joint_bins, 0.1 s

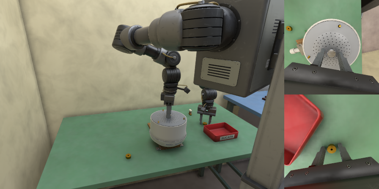R joints 62 39 -124 107 -45 -34 -147, 318 -280 14, 0 0 -100, 88 47 0, 42. L joints 86 2 -117 119 -68 -16 -117, 342 57 183, 0 1 -100, -61 79 0, 42. Torso joints 915. Base. Camera -210 676 596, 73 -58 -35, -62 -78 0

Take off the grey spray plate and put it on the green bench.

128 128 128 128 128 128 128 97 128 128 128 127 128 128 128 98 128 128 128 128
